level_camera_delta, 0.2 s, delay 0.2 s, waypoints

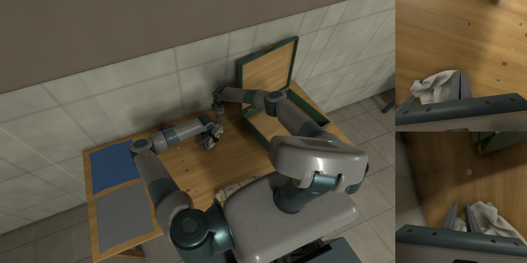R 91 1150 828, 0 100 0, 11 0 -99, 23. L 6 1105 596, 0 100 0, -70 0 -72, 2. Base. Camera 1168, -3 84 54, 100 4 0

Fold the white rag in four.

R500477489500500500513 L500500500500500500501 B501500500
